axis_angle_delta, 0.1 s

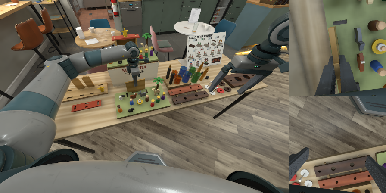R 479 -353 280, 0 0 -100, 0 100 0, 128. L 637 133 111, 0 0 -100, -93 -37 0, 10. Base. Camera 130 7 638, 60 7 -80, 11 -99 0

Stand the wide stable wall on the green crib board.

right position: 0.0 0.0 0.0; rotation: -0.66 -0.68 0.33 0.1
left position: 0.0 0.0 -0.5; gripper: 0.0
base: 0.0 0.0 0.0
